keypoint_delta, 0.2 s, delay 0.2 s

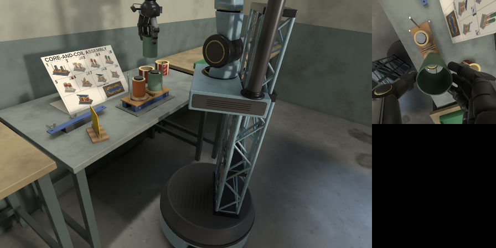R -173 253 1261, -1 100 1, -52 -1 85, 75, tips 0 -49 176, 30 41 178, 0 49 178, -30 40 178. Base. Camera 1394, 4 53 85, 100 -8 0

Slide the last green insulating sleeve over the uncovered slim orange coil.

R461540414490499510506500484t500507499i500499500m500489499r500498500 B500500500
